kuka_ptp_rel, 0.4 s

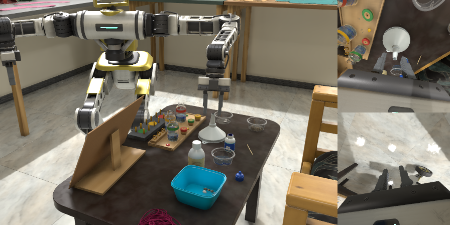R joints 75 77 -64 118 -88 102 -79, 361 -339 173, 0 -1 -100, -86 -51 0, 30. L joints 104 81 -113 99 87 -63 11, 457 435 99, 31 -4 -95, 14 99 0, 40. Torso joints 32. Base. Camera 1608 360 586, -92 -7 -39, -7 100 -1

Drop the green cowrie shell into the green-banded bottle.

L: PTP_REL {A1 2.06, A2 5.72, A3 3.62, A4 15.44, A5 -0.75, A6 -14.03, A7 4.92}
L: GRIP(35.8)
